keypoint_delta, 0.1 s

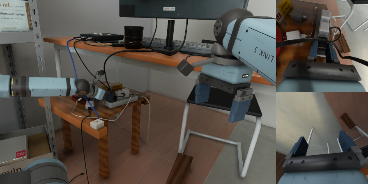R 196 180 401, 0 100 0, -43 0 90, 94. L -138 383 920, 64 49 59, 68 0 -73, 26. Camera 444, 1 36 93, 100 -4 0

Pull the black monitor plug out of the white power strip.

R500500500 L490520490494462532530462494
